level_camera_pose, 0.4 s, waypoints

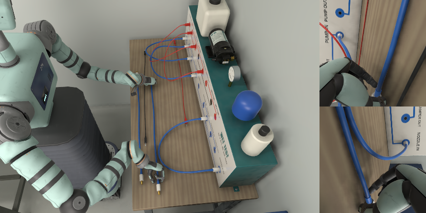R -9 998 287, 8 81 -57, 100 -5 7, 12, tips 12 22 105, 13 57 106, 6 36 63. L -51 998 861, -1 82 58, -100 5 -8, 11, tips 12 -23 105, 13 -56 105, 5 -36 62. Base. Camera 1011, 0 82 57, 100 0 0
R498750322508581443600495507012t500500500i500500500m500500500 L487750465499582558400505492011t500500500i500500500m500500500 B500500500

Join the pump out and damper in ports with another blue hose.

R497750322508582443600495508011t501500500i500499500 L487750465499582557400505492011t500501500
